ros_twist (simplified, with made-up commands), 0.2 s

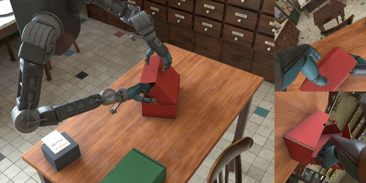R 453 -110 912, 97 -12 -23, 13 99 2, 0, tips 16 37 124, 21 49 125, 5 52 124, -13 52 122. L 451 -9 1024, -15 5 -99, -96 25 15, 70, tips 15 -5 124, 21 -90 125, 4 -89 125, -13 -90 121. Base. Camera 597 -1230 1914, -15 75 -65, 99 16 -5

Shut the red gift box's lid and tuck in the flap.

right_twist: {linear: {x: 0.000, y: 0.000, z: 0.000}, angular: {x: 0.00, y: 0.00, z: 0.00}}
right_gripper: {position: 0.000}
right_thumb: {thumb_x: 0.000, thumb_y: 0.000, thumb_z: 0.000}
right_index: {index_x: 0.000, index_y: 0.000, index_z: 0.000}
right_middle: {middle_x: 0.000, middle_y: 0.000, middle_z: 0.000}
right_ring: {ring_x: 0.000, ring_y: 0.000, ring_z: 0.000}
left_twist: {linear: {x: -0.004, y: 0.000, z: -0.027}, angular: {x: 0.00, y: 0.00, z: 0.00}}
left_gripper: {position: 0.069}
left_thumb: {thumb_x: 0.000, thumb_y: 0.000, thumb_z: 0.000}
left_index: {index_x: 0.000, index_y: 0.000, index_z: 0.000}
left_middle: {middle_x: 0.000, middle_y: 0.000, middle_z: 0.000}
left_ring: {ring_x: 0.000, ring_y: 0.000, ring_z: 0.000}
cmd_vel: {linear: {x: 0.000, y: 0.000}, angular: {z: 0.00}}
